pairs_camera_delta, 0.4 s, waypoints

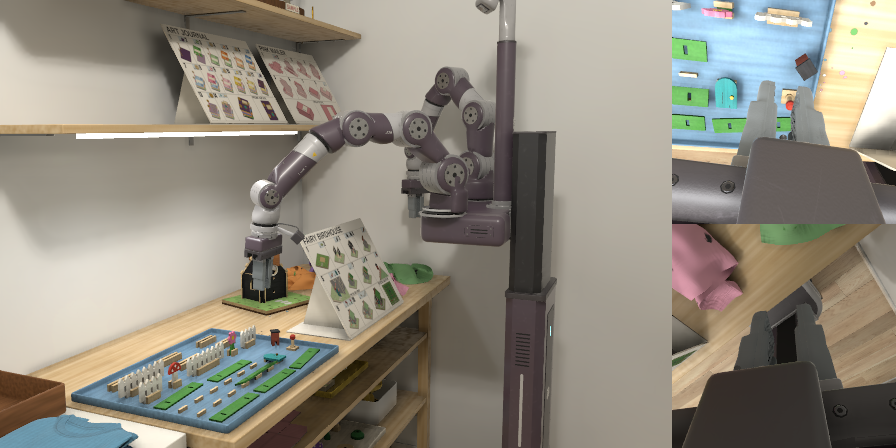R 279 -34 2372, 1 99 13, 81 -9 59, 21. L -183 147 1676, -7 97 21, 47 -16 87, 16. Base. Camera 550, -1 -99 -14

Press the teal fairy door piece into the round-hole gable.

R: position x=+0 y=+0 z=+0 rotation rx=+0.0 ry=+0.0 rz=-0.1 | L: position x=+47 y=+118 z=-75 rotation rx=-4.4 ry=-2.7 rz=-4.5 | base forward=+0 left=+0 turn_left=+0.0
